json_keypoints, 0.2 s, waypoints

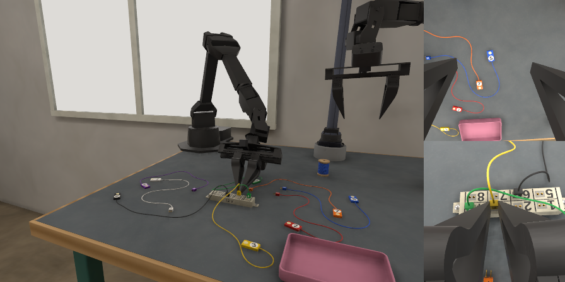R 444 -142 27, 71 7 -70, 9 -100 0, 7. L 291 78 187, -4 4 -100, 0 100 4, 66. Camera 944 67 258, -85 -48 -22, -49 87 -1
{"right": {"points": [359.0, -149.9, 111.8, 442.7, -128.5, 27.3, 445.2, -155.1, 27.3]}, "left": {"points": [295.2, 72.5, 307.1, 290.8, 120.8, 189.2, 291.0, 34.9, 185.3]}}

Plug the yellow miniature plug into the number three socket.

{"right": {"points": [360.4, -150.0, 111.1, 442.9, -131.0, 25.3, 444.9, -152.6, 25.3]}, "left": {"points": [294.7, 73.1, 306.1, 290.9, 120.9, 188.0, 290.7, 34.9, 184.5]}}
